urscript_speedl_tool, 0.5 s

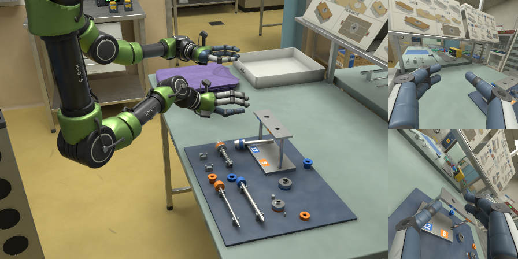R 137 568 1129, 99 12 5, 13 -81 -57, 42, tips 0 -30 146, 12 29 147, -12 29 146. L 133 493 1383, 97 0 -24, -24 0 -97, 45, tips 0 32 145, 12 -31 146, -12 -31 146. Base. Camera 735, -1 50 87, 100 2 0

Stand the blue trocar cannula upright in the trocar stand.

speedl(in_tool([-0.042, -0.055, 0.000, 0.18, -0.69, 1.03]), a=5) # right
rq_move(171) # right
set_thumb([0.000, 0.000, 0.000]) # right
set_index([0.000, 0.000, 0.000]) # right
set_middle([0.000, 0.000, 0.000]) # right
speedl(in_tool([0.000, 0.000, 0.000, 0.00, 0.00, 0.00]), a=5) # left
rq_move(163) # left
set_thumb([0.000, 0.000, 0.000]) # left
set_index([0.000, 0.000, 0.000]) # left
set_middle([0.000, 0.000, 0.000]) # left
set_base([0.000, 0.000, 0.000])
